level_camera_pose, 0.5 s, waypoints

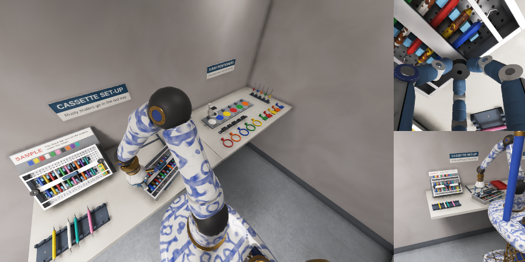R -275 668 284, -1 100 0, -29 0 -96, 21, tips 0 -18 146, 16 9 145, -16 9 146. Base. Camera 733, 0 71 71, 100 0 0
R431667321499600500471500404021t500500500i500500500m500500500 B500500500

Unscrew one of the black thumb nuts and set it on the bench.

R431667321499600500559501419007t500504498i494497497m506497497
